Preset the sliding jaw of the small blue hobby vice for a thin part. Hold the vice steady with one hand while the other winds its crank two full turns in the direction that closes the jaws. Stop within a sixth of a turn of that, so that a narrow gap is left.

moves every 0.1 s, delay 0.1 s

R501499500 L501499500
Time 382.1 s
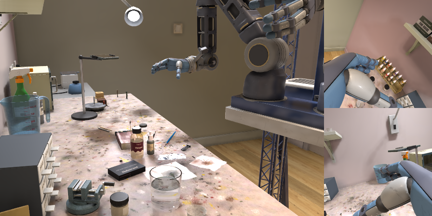C515 R504543539460537416409470530081t513490603i518589604m503590605r489590602e549456563 L546496395404526507498466594080t513510603i518411604m503411605r489410602e636434469

Lt506497501i500497499m500499500
Lt531478501i501492497m500492499r500497499
Lt548452489i503480488m500481496r499489496
Lt541431472i504474481m500470487r497477488
Lt508427461i504477481m500472483r496475483
Lt488448470i502486487m500486490
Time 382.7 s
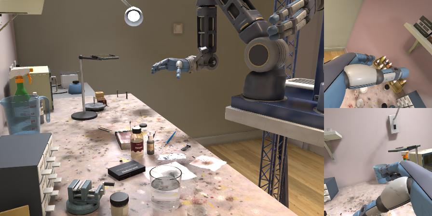C515 R504543539460537416409470530081t513490603i518589604m503590605r489590602e549456563 L546496395404526507498466594054t567453587i521390592m503384597r487392594e636434469

Lt483473484i501496496m500492493r499493493
Lt489491496i501498498m500497497
Lt494501504i501507506m500523514r500510508
Lt493509511i502515512m501571513r503549518
Lt487514513i501521514m501588478r505581494
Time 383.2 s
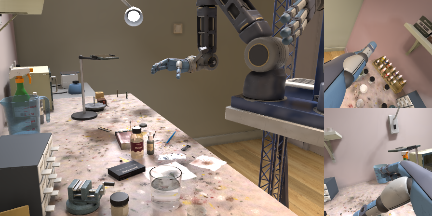C515 R504543539460537416409470530081t513490603i518589604m503590605r489590602e549456563 L546496395404526507498466594009t547418570i523389591m504405605r486398596e636434469

Lt482515510i501515509m501562453r505571458
Li501509505m500522456r502536450
Lt492506501i500506503
Lm500500493
Lt499502500r500499497
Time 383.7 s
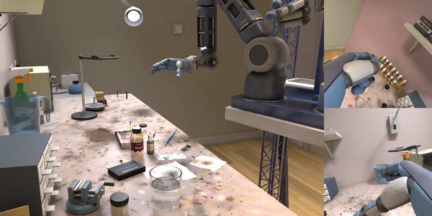C515 R504543539460537416409470530081t513490603i518589604m503590605r489590602e549456563 L546496395404526507498466594000t528433579i524407602m504466555r491469551e636434469

R500500500501500500500 L500500501501500500500
R498500498502499501500 L499501502502500500500m500500499
R494500493504498501500 L496503502504499501500
R490501488508497502500 L492506501506498501500
R487502482511496502500 L488509501509498501500
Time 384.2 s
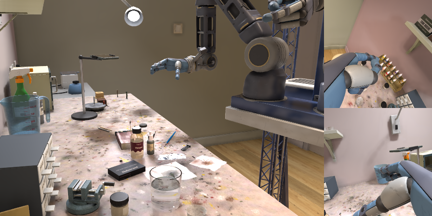C515 R502544537461541417409467526081t513490603i518589604m503590605r489590602e548455560 L544497396403525507497462592000t528434579i524408602m504466554r491468550e634434467

R486502476514495503500 L485511502512498501500
R485503469516493504500 L482514503514497501500
R484504462516492504500 L478516503515496501500
R485505458516492504500 L476518503515496501500
R487505455517492504500 L475519503515496501500
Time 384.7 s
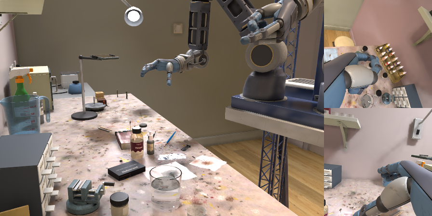C515 R494546520467560427410457505081t513490603i518589604m503590605r489590602e543452547 L533505397403521507493440580000t528434579i524408602m504466554r491468550e625434460

R489505459515492503500 L478518503513496500500
R492504466512493503500 L482514503511497500500
R494504471510494503500 L484512503509497500500e490504482
R494504468510493503500 L484514502510497500500e494505475
R492505461513491503500 L480516502513496500500e492508469
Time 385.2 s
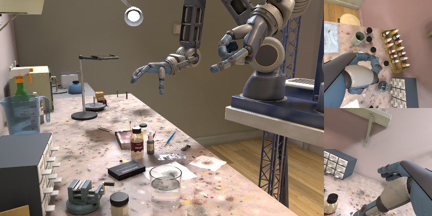C515 R488550499473576441414453479081t513490603i518589604m503590605r489590602e541450533 L521515398402519505488423562000t528434579i524408602m504466554r491468550e616437450

R491507456515489503500 L476519504514495499500e488511468
R490507454515488504500 L475520504514495499500e485512469
R490508454514488504500 L476520505514495499500
R490508454513488504500e493504476 L476520504514494499500
R490509455513488504500e493506472 L476521504514494499500
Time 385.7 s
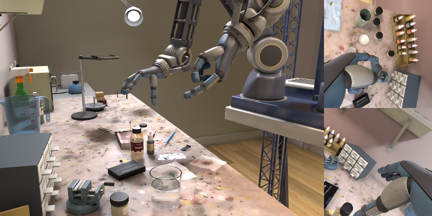C515 R483555476478587457424457451081t513490603i518589604m503590605r489590602e538451519 L509525399402520501482410540000t528434579i524408602m504466554r491468550e608444434

R489509455513487504500e495507462 L477521504514494498500e479517479
R488509455513487504500e497509455 L477521504514494498500e477517483
R487510455513486504500e497511458 L477521504514494498500e476518486
R486510456512486504500 L477522503514493498500e475519488
R485510457511486504500 L477522504514493498500e474520491
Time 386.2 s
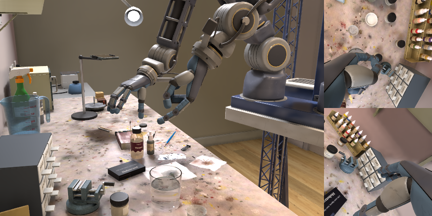C515 R476561452480595474443467424081t513490603i518589604m503590605r489590602e535456498 L495537400403524495476404512000t528434579i524408602m504466554r491468550e595454425

R484511458511485504500 L478521504513493497500
R483511458511485503500 L479521504513493497500
R483511460510485503500 L480522503513492497500e474520497
R483510463509484503500 L481521503513492496500e474520501
R483509468509484503500e488527478 L483518503513493496500e476519502
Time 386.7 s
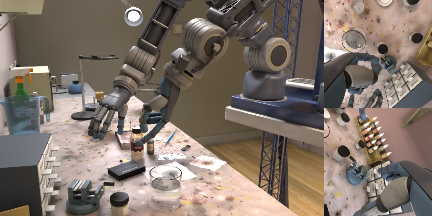C515 R466569427480597489473484405081t513490603i518589604m503590605r489590602e526468490 L482551402406533488470407481000t528434579i524408602m504466554r491468550e582464423

R484509472509484504500e496526467 L486516502512492496500
R487508475508485503500 L488514502511493496500
R488507480507487502500 L489512502510494497500e483515504
R491505484505489502500 L492510501508494497500e484513507
R493504487504491501500 L493507502506496497500e488511505
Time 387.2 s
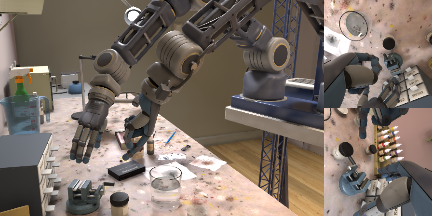C515 R458573414477597497499497400081t513490603i518589604m503590605r489590602e525482475 L475560403411542484468415459000t528434579i524408602m504466554r491468550e572473425

R494502491503493501500 L496505501504497498500e492508502
R497501495502495501500 L498503501503498499500e495505501
R499501498 L499501501502499500500
hold
hold
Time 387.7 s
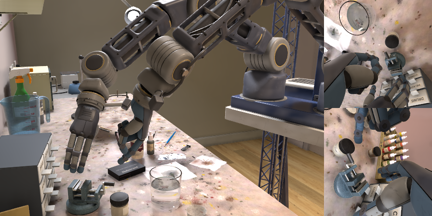C515 R456575411476597499507500400081t513490603i518589604m503590605r489590602e524487472 L473562403412545483467418453000t528434579i524408602m504466554r491468550e570475425

hold
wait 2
R501497501 L501498501
L502498501
hold
hold
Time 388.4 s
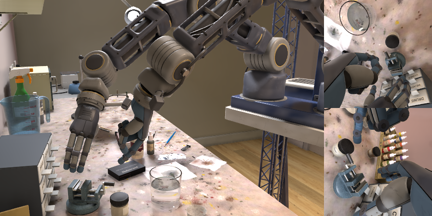C515 R456574411476597498506500400081t513490603i518589604m503590605r489590602e524486472 L474562403412544483467418453000t528434579i524408602m504466554r491468550e570475426

hold
R501502497t500503501i500498501m500499500r500498500
R502507493500499500500t500510503i500495502m500497501
R503515491t500505501i500497501m500498500
R503524491t500498500i500501500
R502528492
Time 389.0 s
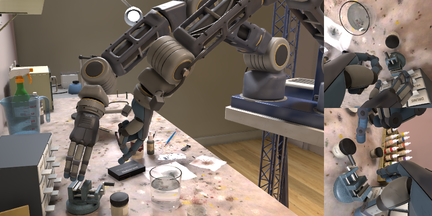C515 R457581408476597498507500400079t513495605i518585605m503587605r490588602e523492470 L474562403412544483467418453000t528434579i524408602m504466554r491468550e570475425

R501529494
R501526497500499501500
R501523499
R501518500
R501514500
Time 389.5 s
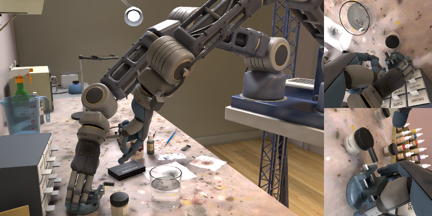C515 R457595406476597498508500400081t512492604i518588605m503587605r490588602e520502469 L474562403412544483467418453000t528434579i524408602m504466554r491468550e570475426

R501509501500499500500
R501505501
hold
hold
hold
Rt500514501i500487501m500488500r500488500
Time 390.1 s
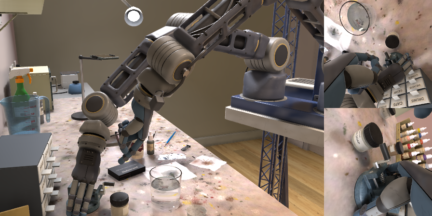C515 R457598406476597498509500400081t512492604i518588605m503587605r490588602e519505469 L474562403412544483467418453000t528434579i524408602m504466554r491468550e570475426

R500499501500501500500
Rt500512500i500489500m500488500r500489500
Rt500505501i500499501m500501500r500498500
Rt500519502i500492502m500497500 L501499501
R501499501500501500500t501533499i499484501m500493499 L501500502
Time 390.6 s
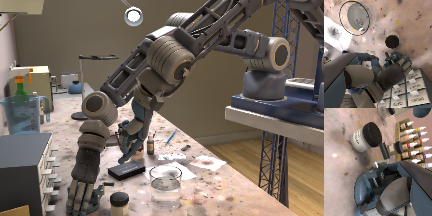C515 R457598406476597498508500400069t513499605i518580606m503580605r490576602e519505469 L474562403412544483467418453000t528434579i524408602m504466554r491468550e570475426

Rt501536497i499480500m500490499 L500501502
R500500500500500500500m500489499 L500502503500499500500
R500500502500498500500i499479500m501488499 L500503503e495502506
R499500504500495500500 L500504504e493503507
R497500507500492500500r500499500 L499506504e495504503
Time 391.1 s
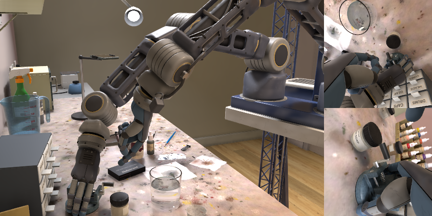C515 R457598406476597497511500401067t512501605i518581606m503580605r489577602e518505469 L473564404412545482468418453000t528434579i524408602m504466554r491468550e568475428

R496500509500490501500 L498507503
R495500510500489501500 L497508503
R494500510500489500500r500495500 L497507502
R495500509500491500500 L497506501500499500500
R497500507500494500500 L498505501
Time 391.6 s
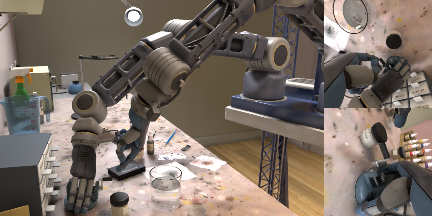C515 R454598410477597493530500405067t513502605i518581606m503580605r489575602e515510472 L471568405412545482468418453000t528434579i524408602m504466554r491468550e566479428

R498501505 L499502501
R499501503 L499500501
L500500501
hold
hold
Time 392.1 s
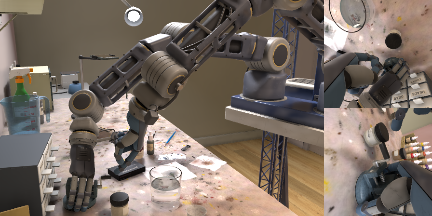C515 R454598410477597493531500405067t513502605i518581606m503580605r489575602e515511473 L471569405412545482468418453000t528434579i524408602m504466554r491468550e565480428

hold
L500501500
L499504498
L498510496
L496514495
L490512498
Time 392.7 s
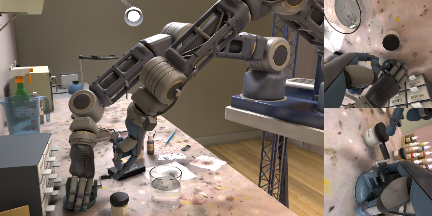C515 R454598410477597493531500405067t513501605i518581606m503580605r489575602e515511473 L469574404412545482468418453000t528434579i524408602m504466554r491468550e563484426

L486507502
L489498507
L495490512
R501502502 L497491515
L497498515e495498513
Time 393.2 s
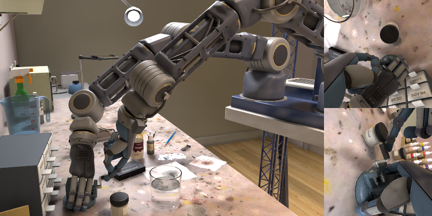C515 R454598410477597492531500405067t512501605i518581606m503580605r489575602e515511473 L464573408412545481468418453000t528434579i524408602m504466554r491468550e560486430

L497504515i500499499
L498507513
L499510511
L499511509
L500513506
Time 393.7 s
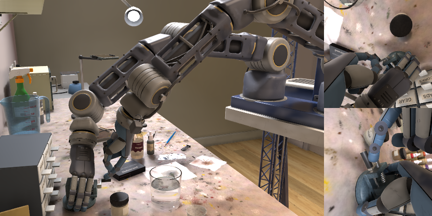C515 R454598410477597492531500405067t512502605i518581606m503580605r489575602e515511473 L463578415412545482468418453000t528434579i524408602m504466554r491468550e557487434

L502515502i499500500
L503515497
L504513493
L506511490
L507508488i501500501
